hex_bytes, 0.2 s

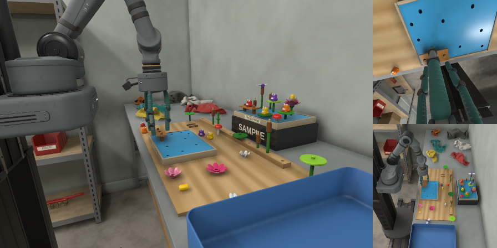R -117 210 725, 0 100 0, 76 0 -65, 62. Base. Camera 279, -1 26 96, 100 5 0

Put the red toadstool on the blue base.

8DF88C777800800800AC5800800800
